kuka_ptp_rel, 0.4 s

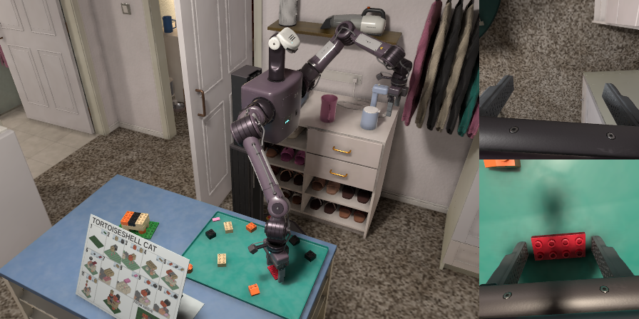R joints -47 125 -10 78 -31 34 52, 403 -592 858, 0 0 -100, -85 53 0, 78. L joints -29 147 32 90 -78 47 126, 491 322 1138, 0 0 -100, 0 100 0, 110. Torso joints 709. Base. Camera 883 -1458 2036, -48 67 -57, 82 57 -3

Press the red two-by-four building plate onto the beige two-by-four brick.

R: PTP_REL {A1 0.04, A2 0.06, A3 0.03, A4 0.01, A5 -0.06, A6 0.08, A7 0.01}
R: GRIP(23.2)
